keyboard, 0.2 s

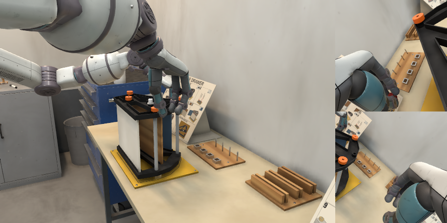R 1 222 746, 0 100 0, 77 0 64, 20, tips 21 38 153, 33 78 154, 9 78 154. L -9 362 1239, 7 100 -2, -97 7 25, 2, tips 22 -45 153, 34 -66 155, 9 -70 154. Base. Camera 547, 0 30 96, 100 1 0

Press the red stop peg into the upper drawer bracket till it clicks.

R> x1 L> d5 r32 s32 q2 x2
